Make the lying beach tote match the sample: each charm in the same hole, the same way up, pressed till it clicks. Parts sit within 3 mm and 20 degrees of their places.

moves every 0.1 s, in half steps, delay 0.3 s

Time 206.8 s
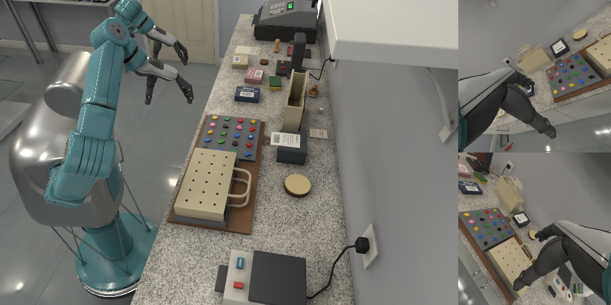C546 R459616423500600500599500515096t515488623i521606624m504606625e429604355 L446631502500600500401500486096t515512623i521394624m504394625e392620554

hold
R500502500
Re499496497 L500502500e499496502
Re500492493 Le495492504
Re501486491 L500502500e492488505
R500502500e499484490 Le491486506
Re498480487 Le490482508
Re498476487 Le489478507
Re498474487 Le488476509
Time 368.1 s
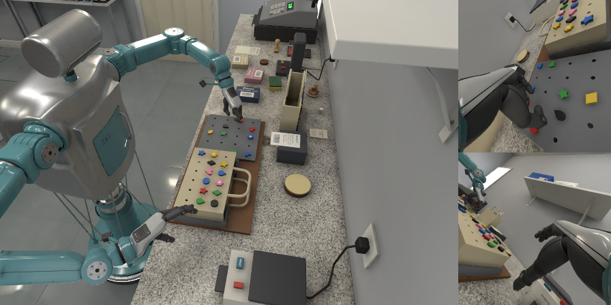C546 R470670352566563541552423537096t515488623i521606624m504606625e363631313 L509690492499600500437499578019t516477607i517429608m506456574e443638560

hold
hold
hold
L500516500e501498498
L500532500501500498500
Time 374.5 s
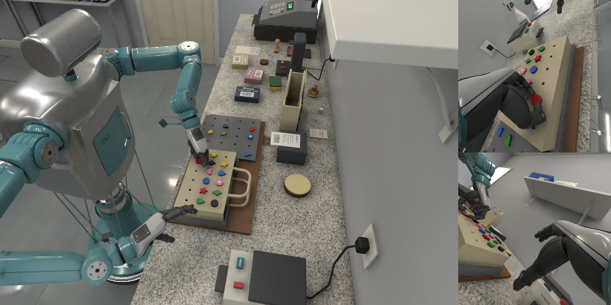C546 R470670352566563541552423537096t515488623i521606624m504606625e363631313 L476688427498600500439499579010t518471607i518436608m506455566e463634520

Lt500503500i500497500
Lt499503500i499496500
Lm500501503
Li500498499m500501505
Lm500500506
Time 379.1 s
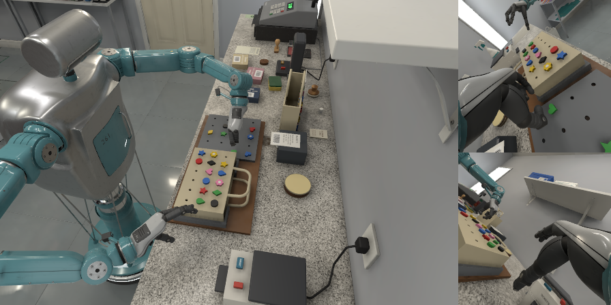C546 R470670352566563541552423537096t515488623i521606624m504606625e363631313 L507688452500600500507500600018t517477606i517430608m506456574e462642526

L496558495i500497500
L496542488
Li499495501
hold
Li499492502
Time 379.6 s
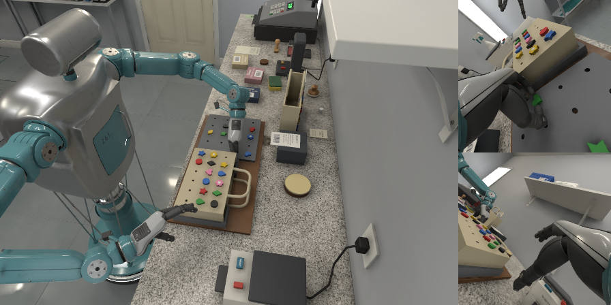C546 R470670353565563541552423537096t515488623i521606624m504606625e363631313 L507702453500600497503503600016t517477606i518434606m506456574e460649527

L497506486507502500500
L494496482509504501500i498491503
L493490477512504500500i498490503
L492502474i498489502
L492516474507504500500
L492520474i498488502
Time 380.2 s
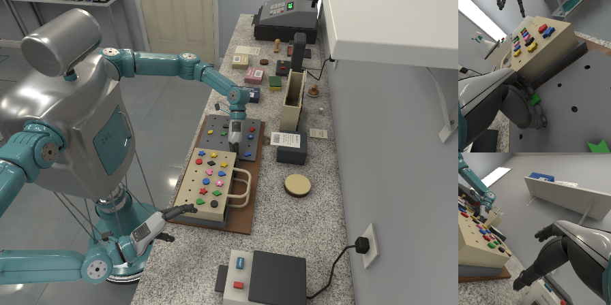C546 R470670353565563541552423537096t515488623i521606624m504606625e363631313 L507702453500600499504501600016t517477606i517433607m506456574e461648526

Li498487502
Li498486502
Li498485503
L491514473i498484503
L489506468513502501500i498483503
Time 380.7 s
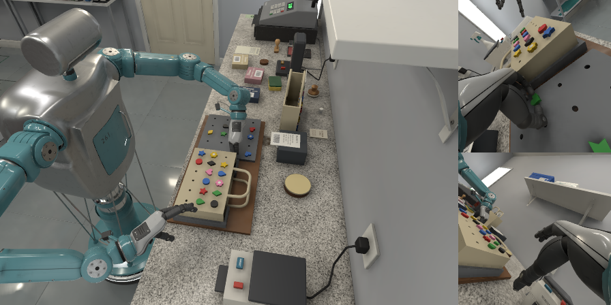C546 R470670353566563541551423537096t515488623i521606624m504606625e363631313 L507702453500600498504502600016t517477606i517434606m506456574e461649526

L488498462516502500500
L488510462i497482503
L489524472512504500500i498484503
L492526483
L492526483
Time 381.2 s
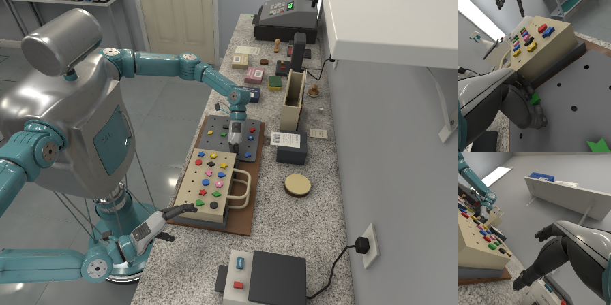C546 R470670353566563541552423537096t515488623i521606624m504606625e363631313 L507702451500600501504499600018t517477606i517430607m506456574e461648524

Li498486505
hold
Li497486506
Li497486507
hold
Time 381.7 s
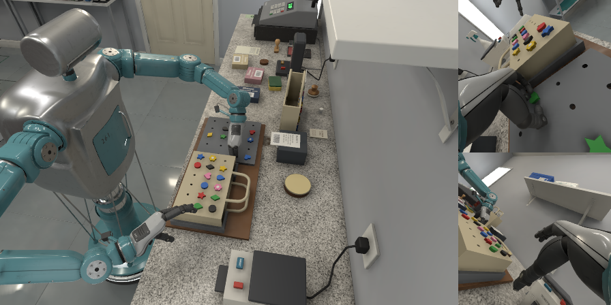C546 R470670353566563541551423537096t515488623i521606624m504606625e363631313 L507703450500600501505499600019t517477606i517429605m506456574e461649523

hold
Li497486508
hold
hold
hold
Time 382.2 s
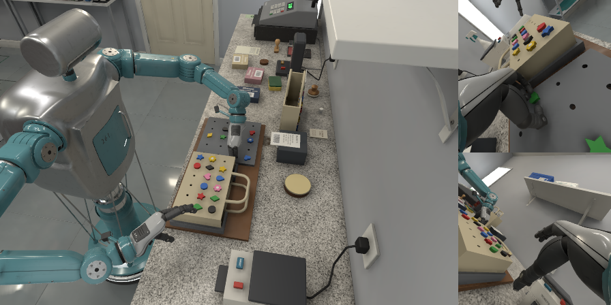C546 R470670353566563541551423537096t515488623i521606624m504606625e363631313 L506702449500600501505499600019t517477606i517429605m506456574e462649522

hold
Li497486508
hold
Li498487507
hold
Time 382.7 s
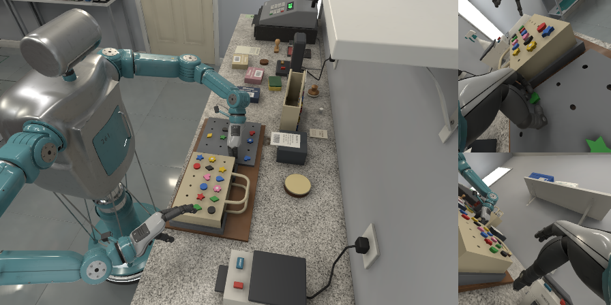C546 R470670352566563541551423537096t515488623i521606624m504606625e363631313 L506702448500600502505498600019t517477606i517429606m506456574e462648522

hold
L497520505
L498510511i498488507
L500498512
L502488513
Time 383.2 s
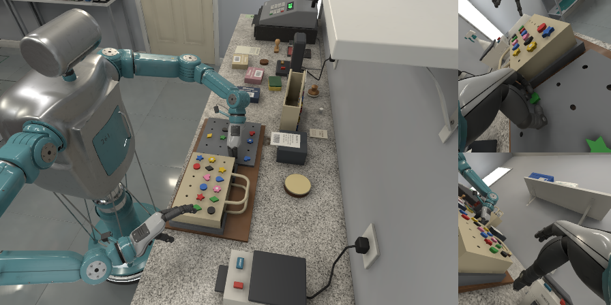C546 R470670352566563541551423537096t515488623i521606624m504606625e363631313 L506702448500600502505498600019t517477606i517428608m506456574e462648522

L505470519i499495503e500474512
L508452526503498499500i500501500
L504454524503490499500i501509496
L502470515500480500500i502510494
L503480511500472500500i501508495
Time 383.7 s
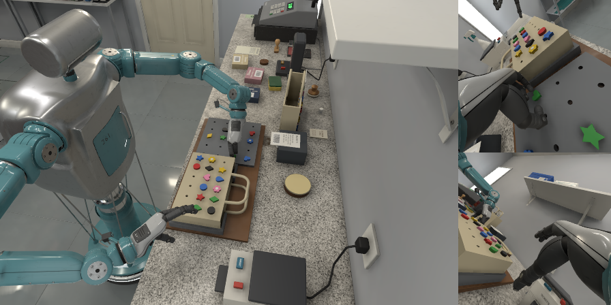C546 R470670352566563541552423537096t515488623i521606624m504606625e363631313 L507695453500600505505495600024t517477606i515419614m506456574e462643525

L502484508501468498500
L500484507499466497500
L501484505499464497500i500501500
L502486508501464498500e494476522
L499488509500464500500e492474521
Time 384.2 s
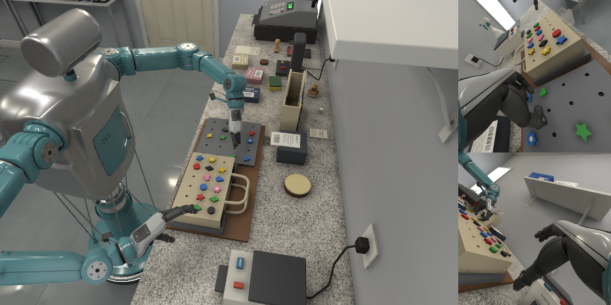C546 R470670352566563541552423537096t515488623i521606624m504606625e363631313 L507689456500600505480495598019t517477606i517429608m506456574e460639533

L498488508498464499500
L497488510499464497500
L495492511501464498500
L495492511500464500500
L494494510498464499500
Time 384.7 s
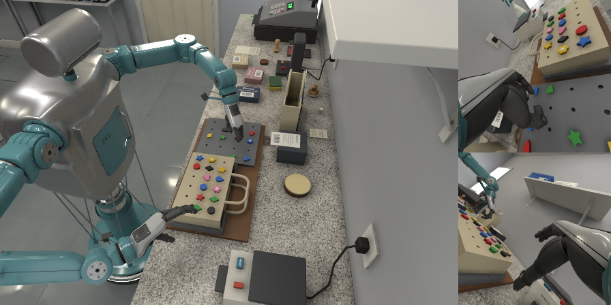C546 R470670352566563541552423537096t515488623i521606624m504606625e363631313 L507685458500600505449496586018t517477606i517430608m506456574e458634538

L492496514499462497500
L489496514501462498500
L490496513501464498500
L490498513501464498500
L490498513498464499500e498490503
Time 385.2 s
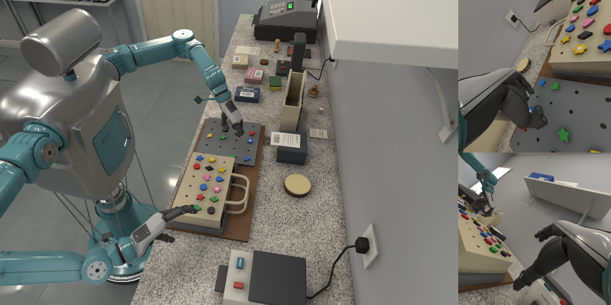C546 R470670352566563541552423537096t515488623i521606624m504606625e363631313 L505684462500600505423497564018t517477606i517430608m506456574e456631541

L489498514498464499500e499490502
L491498515501464498500e501494498
L492496514501464498500e503492490
L491496511501466498500
L493498508500478500500
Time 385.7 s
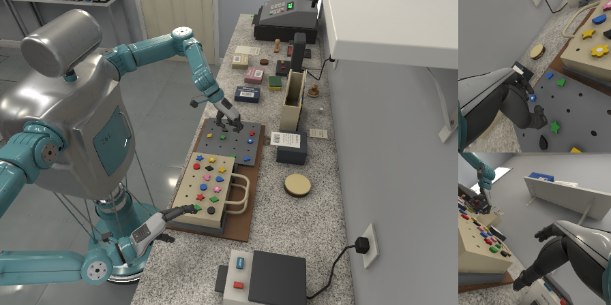C546 R470670352566563541552423537096t515488623i521606624m504606625e363631313 L502683466500600504406499535018t517477606i517430608m506456574e456629542

hold
hold
hold
hold
hold
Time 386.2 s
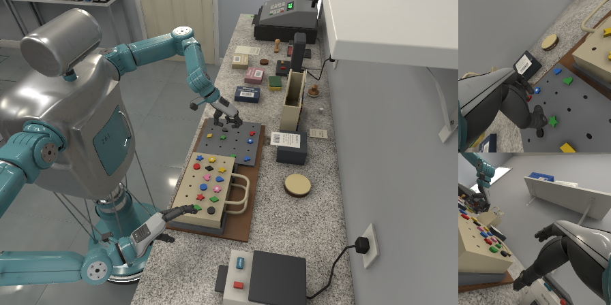C546 R470670352566563541552423537096t515488623i521606624m504606625e363631313 L501682467500600504402499519018t517477606i517430608m506456574e456628541

B502496500
B506485500
B512470500
B516460500
B517458500
B514466500
B508480500
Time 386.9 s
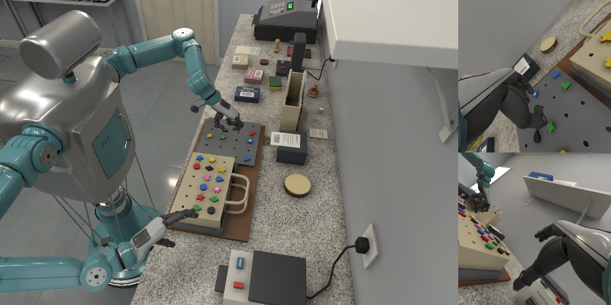C546 R472670343566563541552423537096t515488623i521606624m504606625e366631301 L503682458500600504402499519018t517477606i517430608m506456574e459628529

L499500506
hold
hold
hold
hold
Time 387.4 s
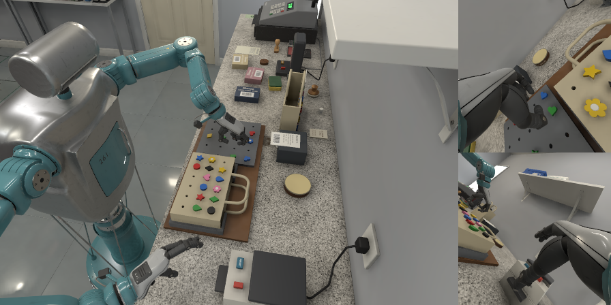C546 R475670329565563541552423537096t515488623i521606624m504606625e368631290 L506682444500600505402499519018t517477606i517430608m506456574e461628518

hold
hold
L502500504497486501500
L504500505496474500500
L503502507494470499500
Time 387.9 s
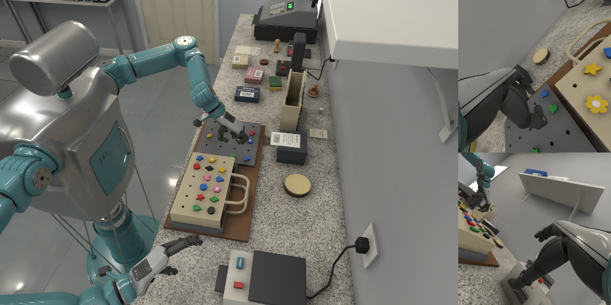C546 R475670330566563541552423537096t515488623i521606624m504606625e368631291 L506682445500600504402499519018t517477606i517430608m506456574e461628519

L503508507494472499500
L502524504
L501544503500494500500
L500566500
L500580500e503534495
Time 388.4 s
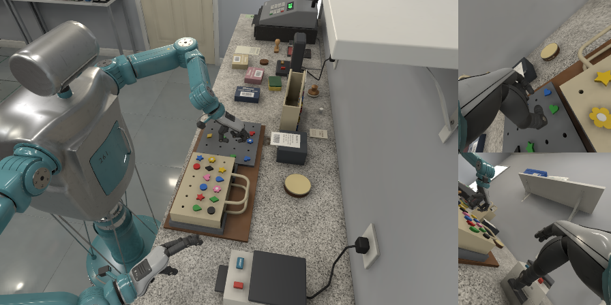C546 R475670330566563541552423537096t515488623i521606624m504606625e368631291 L507684446500600500400500498018t517477606i517430608m506456574e462630517

L500574500e502528497
L500554500
L500530500
hold
hold
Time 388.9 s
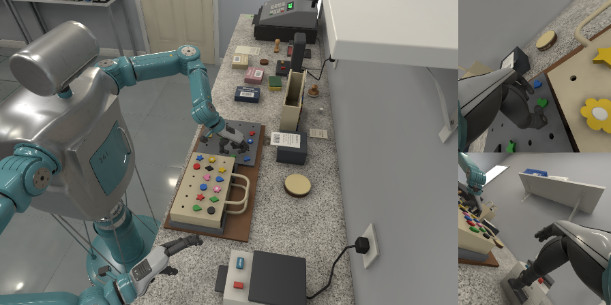C546 R475670330565563541552423537096t515488623i521606624m504606625e368631291 L507701446500600500400500497018t517477606i517430608m506456574e463638515

hold
Lt501495500i501505500
hold
Li501505500
Li500505500
Lt500499500i500505500
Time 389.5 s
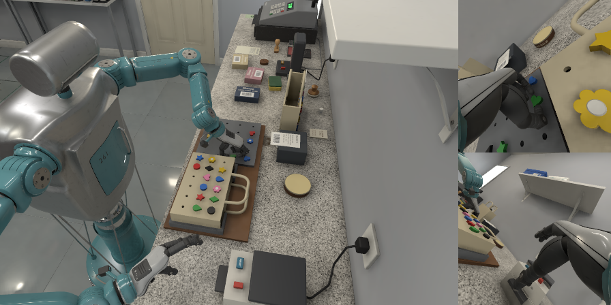C546 R475670330566563541552423537096t515488623i521606624m504606625e368631291 L507703446500600500400500497015t517475607i517432608m506456574e463639515

Lt500501500i500501500
Lt499500499i500501499m500500499
Lt500499498i501502498m500500497
L500488500t500497499i501504499
L500466500t500497499m500500497
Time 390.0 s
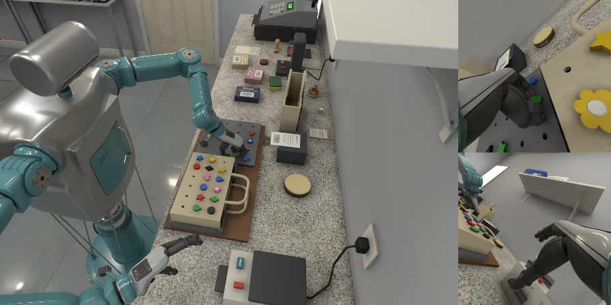C546 R475670330566563541552423537096t515488623i521606624m504606625e368631291 L507703446500600500400500497011t518473607i518437608m506456574e463639515

L500438500500496500500i500503499m500500497
L500416500500488500500m500500497
L488414486500480500500i500504498m500500497e507452481
L469432462500472500500m500500497
L454458441500470500500
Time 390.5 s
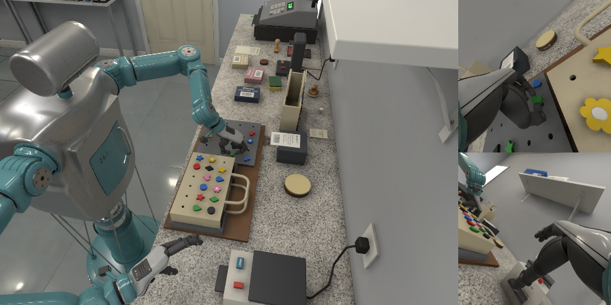C546 R475670330566563541552423537096t515488623i521606624m504606625e368631291 L507694446500600500400500495009t517471606i518437608m506456569e463634516

L444484426502472501500
L438496420502474501500e521494403
L437502419500474500500e512474395
L437502419500474500500e502458389
L437502419500474500500e491456387
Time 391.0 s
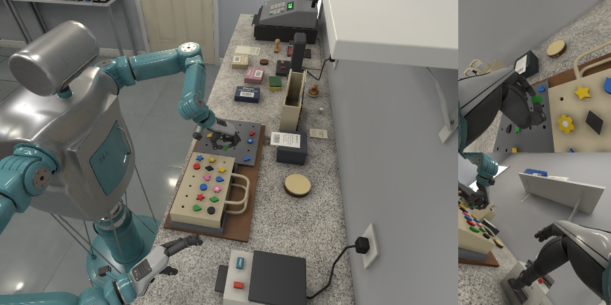C546 R475670330565563541552423537096t515488623i521606624m504606625e368631291 L496681433500600500404500471009t518471606i518437608m507456566e468628496

L437502419500476500500e481460388
L438502420500474500500e478486390
L444508426499476502500e482526407
L453514439499480502500e483540424
L470514461500488500500
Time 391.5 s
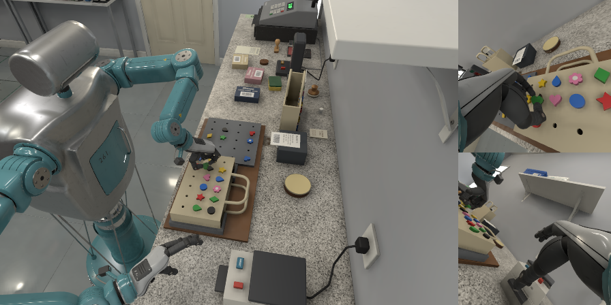C546 R475670330566563541552423537096t515488623i521606624m504606625e368631291 L479682412501600500414501449009t518471606i518437608m507456566e465619466

L485506482
hold
hold
L502502501497500501500
L501506503496504502500
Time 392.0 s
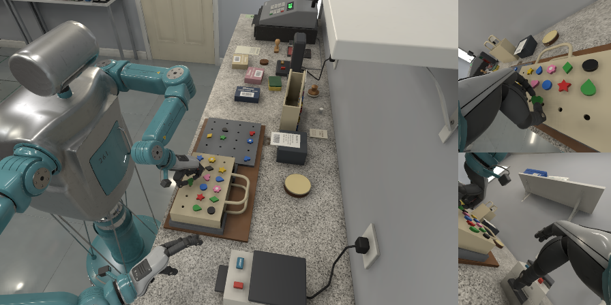C546 R475670330566563541552423537096t515488623i521606624m504606625e368631291 L471684400500600500421500439009t518471606i518437608m507456566e462624455

L501510503493508503500
L501510503493508503500
L502510501496504502500
L500510500499502502500
L500510500
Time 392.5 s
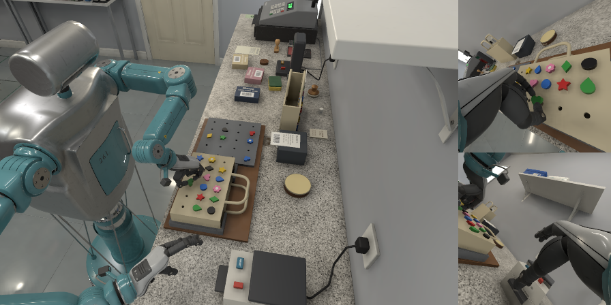C546 R475670330566563541552423537096t515488623i521606624m504606625e368631291 L471686401499600497419497442009t518471606i518437608m507456566e464625458

L500510500
L502510501
L501510503
L501506503
L500500500
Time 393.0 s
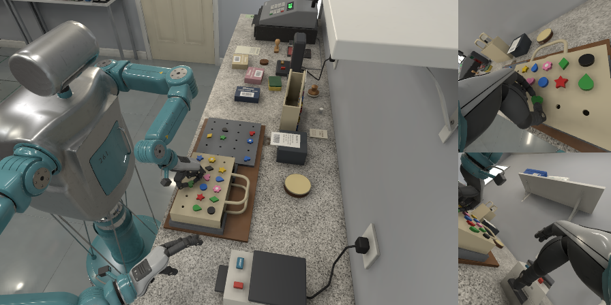C546 R475670330566563541552423537096t515488623i521606624m504606625e368631291 L471688401498600496418496443009t518471606i518437608m507456566e464627458

hold
hold
L501500503
hold
hold
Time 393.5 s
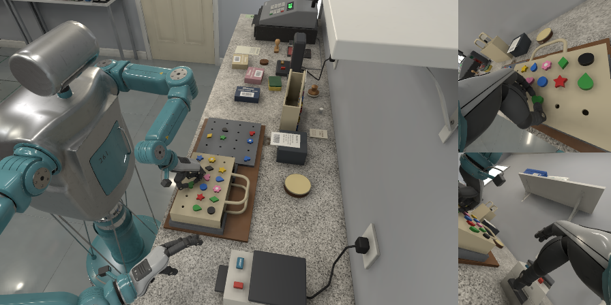C546 R475670330566563541552423537096t515488623i521606624m504606625e368631291 L471688401498600496418496443009t518471606i518437608m507456566e464627458

Lt500499500i501502499
Lt500499500i500501500
Lt500501500i500499500
Lt499502500i499498500
Lt499503500i499497500
Lt499504500i499497500
hold
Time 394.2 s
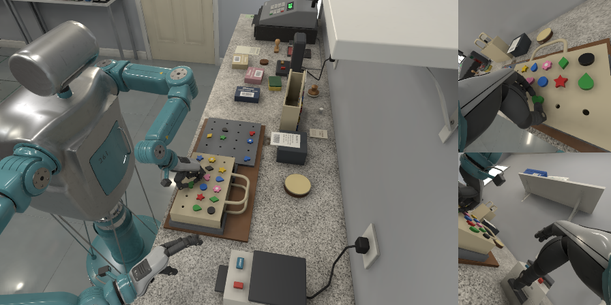C546 R475670330566563541552423537096t515488623i521606624m504606625e368631291 L471688401498600496418496443010t518472607i518436608m507456566e464627458

Lt500501500i500498500m500500502
L500492500t500499500m500500505
L500480500m500500506
L495474497m500500505
L481482489503500502500m500500503
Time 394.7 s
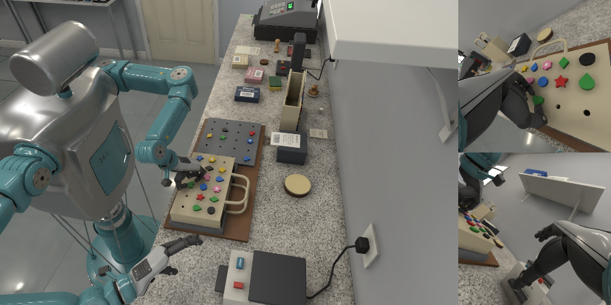C546 R475670330566563541552423537096t515488623i521606624m504606625e368631291 L471688401498600496418496443016t517476607i517433608m507456567e464627458

L474494482m500500502
L472502481
L476508485
L486516492i500500499
L497522498
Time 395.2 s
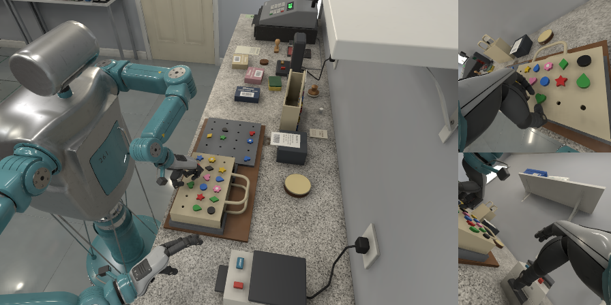C546 R475670330566563541552423537096t515488623i521606624m504606625e368631291 L467684398497600497418496443015t517475607i517432608m506457573e462626454

L500526500
L500528500
L498534499
L497536498i499497505
L496534495i499496507
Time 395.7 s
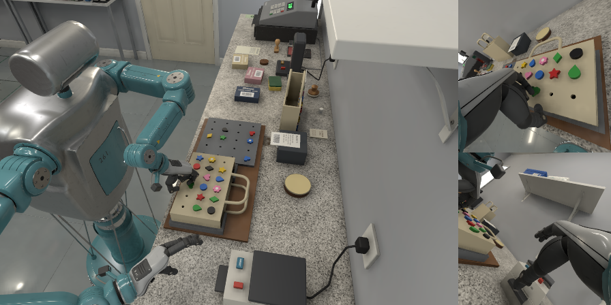C546 R475670330566563541551423537096t515488623i521606624m504606625e368631291 L465688397498600497418497442014t517475607i518434605m506457574e462628453

Li498495509
Li498494510
Li498493511
L496510495t499503500i497488511
L498468496i497486511
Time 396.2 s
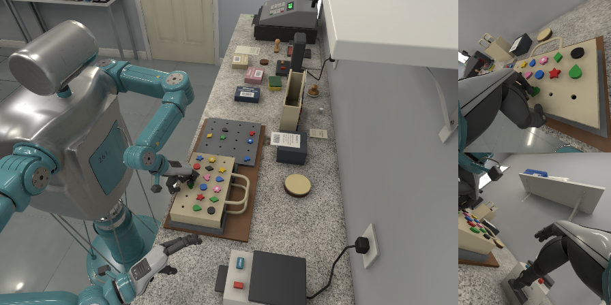C546 R474670330566563541551423537096t515488623i521606624m504606625e368631291 L465689397500600498419499442014t517475607i518435602m507457574e462628452

L508448510500508507500i497486508
L529462536501522503500i499495501
L542488554499534502500i501505495
L550500561500538500500i502507494e521466592
L553502563500538500500i501506496e515466595
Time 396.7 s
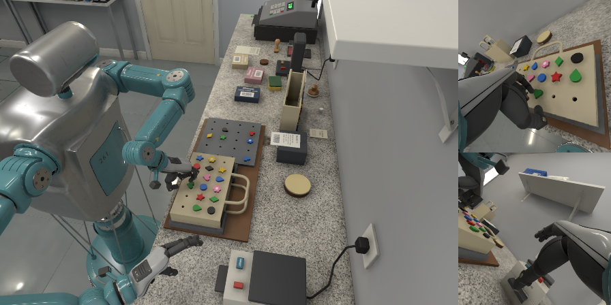C546 R475670330565563541552423537096t515488623i521606624m504606625e368631291 L466681398498600498416497446023t517478607i515421614m507457574e463624457

L552502562500538500500e512482601
L552504562500538500500
L553502563499538497500
L553502563499538497500e495514605
L552502562500540500500
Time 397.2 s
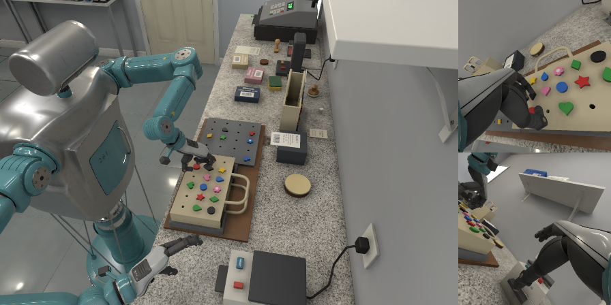C546 R475670330566563541552423537096t515488623i521606624m504606625e368631291 L479681415497600499403497478020t516478607i517429608m507457574e468619483

L552502562500540500500
L553502563501538498500
L553504563499538497500
L553504560498538499500
L552504562500540500500
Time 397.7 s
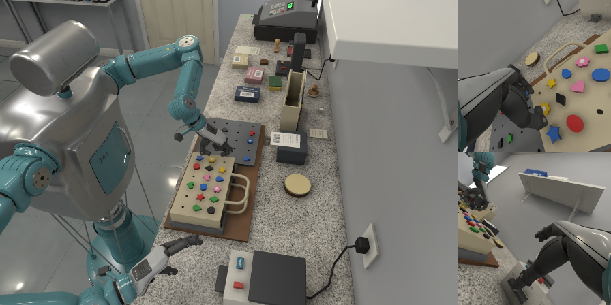C546 R475670330566563541552423537096t515488623i521606624m504606625e368631291 L493682431498600499401498514020t516478606i517429608m507457574e464623510

L552504562501540498500e470506554
L552506562501540498500
L552508562501538498500
L552514562500538500500
L551520559498540499500
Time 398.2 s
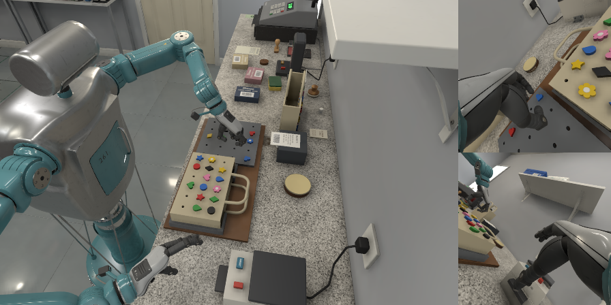C546 R475670330566563541552423537096t515488623i521606624m504606625e368631291 L507683448499600500412499548020t516478606i517429608m507457574e456626527

L549524558499540497500
L549526558502538497500
L539520544499532497500
L520510521499518497500
hold
